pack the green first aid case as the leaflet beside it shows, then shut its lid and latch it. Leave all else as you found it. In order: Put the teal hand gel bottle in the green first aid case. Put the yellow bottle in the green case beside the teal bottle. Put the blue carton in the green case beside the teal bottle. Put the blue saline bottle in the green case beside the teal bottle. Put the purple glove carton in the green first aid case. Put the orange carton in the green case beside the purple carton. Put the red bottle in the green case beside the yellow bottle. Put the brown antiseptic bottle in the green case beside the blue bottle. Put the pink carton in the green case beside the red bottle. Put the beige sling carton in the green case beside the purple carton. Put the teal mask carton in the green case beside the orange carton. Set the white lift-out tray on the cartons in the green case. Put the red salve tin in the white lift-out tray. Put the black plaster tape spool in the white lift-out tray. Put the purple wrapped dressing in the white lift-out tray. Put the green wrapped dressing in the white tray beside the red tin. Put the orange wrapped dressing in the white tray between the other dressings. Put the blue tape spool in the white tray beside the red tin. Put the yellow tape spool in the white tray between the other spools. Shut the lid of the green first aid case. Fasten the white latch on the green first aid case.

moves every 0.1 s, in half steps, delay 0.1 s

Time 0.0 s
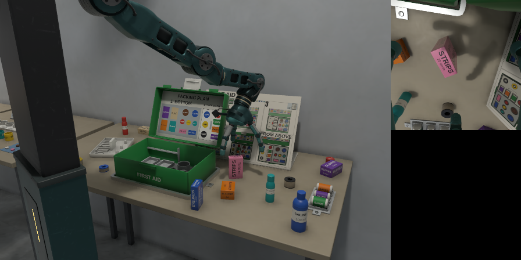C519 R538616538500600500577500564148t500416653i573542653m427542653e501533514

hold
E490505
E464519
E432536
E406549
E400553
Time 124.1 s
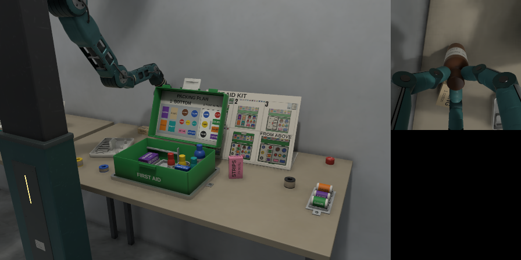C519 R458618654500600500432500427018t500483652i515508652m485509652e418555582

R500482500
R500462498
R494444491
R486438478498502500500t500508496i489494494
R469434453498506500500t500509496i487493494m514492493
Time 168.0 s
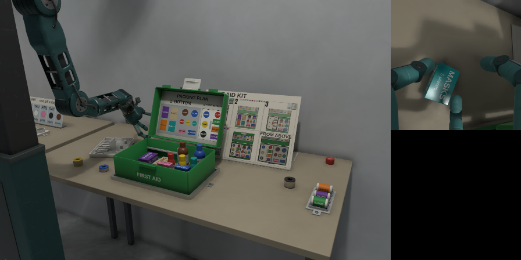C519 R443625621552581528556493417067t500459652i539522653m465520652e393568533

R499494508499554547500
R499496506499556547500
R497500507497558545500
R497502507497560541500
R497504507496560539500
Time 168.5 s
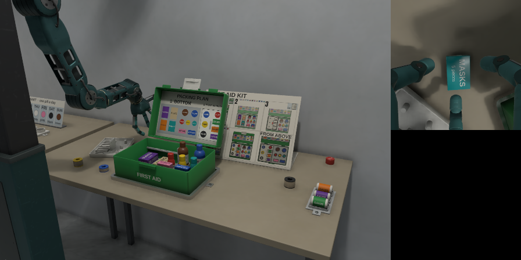C519 R442625622523597507509505401067t500459652i539522653m465520652e399564543

R497508505498554535500
R499514504497546529500
R498522502497530519500
R500526502499514508500
R500520498
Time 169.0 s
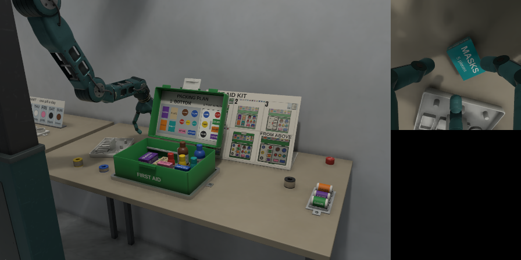C519 R441628623500600500469500405067t500459652i539522653m465520652e403560550

hold
hold
R498500500500500500500
hold
hold
Rt500507500i507504500m505497500
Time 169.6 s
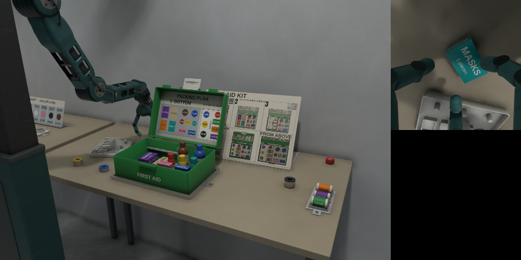C519 R441630623500600500469500405067t500459652i539522653m465520652e403560550

hold
Rt500508500i507504500m505497500
Ri505503500m505497500
hold
hold
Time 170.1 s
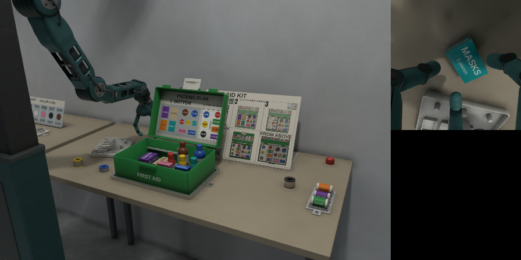C519 R441630623500600500469500405062t500468652i547527653m472516652e403560550

hold
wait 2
R502516500
R502532500
R502538500
R502534500
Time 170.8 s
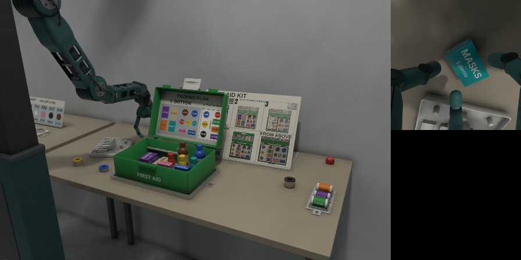C519 R441635623500600500469500405062t500469652i548528653m473515652e404559551

R500526500
R500518500
R500510500
hold
hold
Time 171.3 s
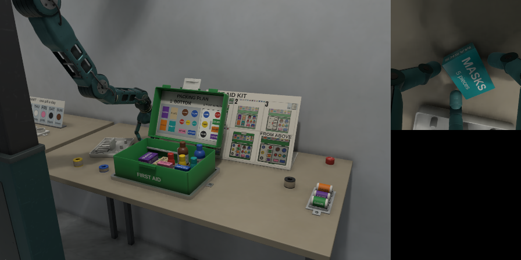C519 R441640623500600500469500405062t500469652i548528653m473515652e405558552

hold
Rt500504500i492495500m503498500
hold
hold
Ri493496500
Ri493496500
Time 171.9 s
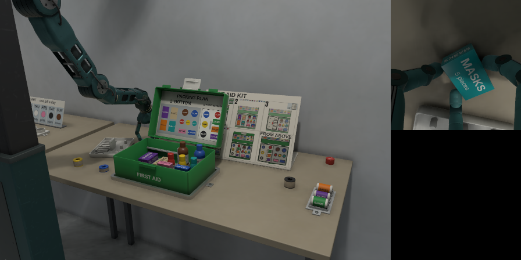C519 R441640623500600500469500405051t500472653i539523653m476514653e405558552

Ri493496499
Rt500501500m501499500
Rt500502500m502499500
Rm503498500
Rt500503499m504498499
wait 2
R500484500
R498466500
R493450493500498500500
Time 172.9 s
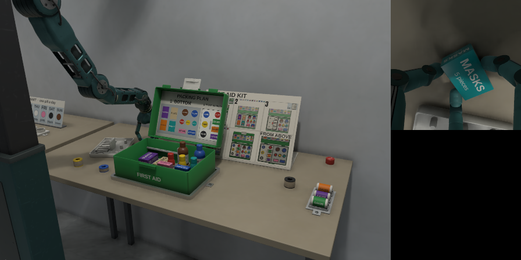C519 R441636623500600500469500405050t500473652i539523653m476514653e404559551

R483444482500492500500
R463440459498480498500
R447440436498468498500
R443442412499460496500
R449444399501456496500
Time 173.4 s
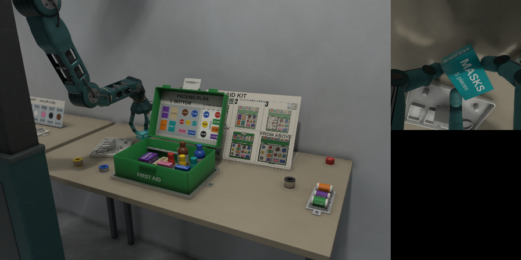C519 R433623613501600500485500401050t500473652i539523653m476514653e396567535

R463448386501456494500
R481454382503462493500
R503462378504484497500
R523468377503506506500
R539476378500518510500
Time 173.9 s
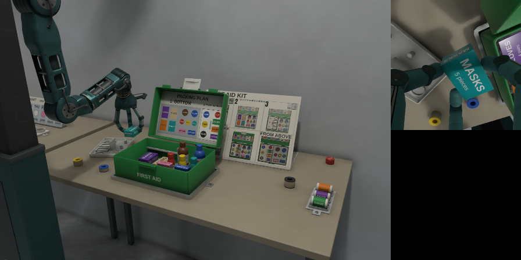C519 R428610583505600505511504401050t500473652i539523653m476514653e383570514

R550482383497518509500
R560488383497514505500
R565494386498508500500
R564504392
R557512404500496498500
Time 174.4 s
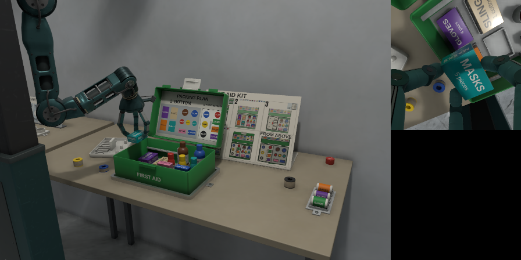C519 R441607553501600505500505400050t500473652i539523653m476514653e381570514

R545526428500494498500
R531540454500496498500
R515560477
R505574491
R500574498
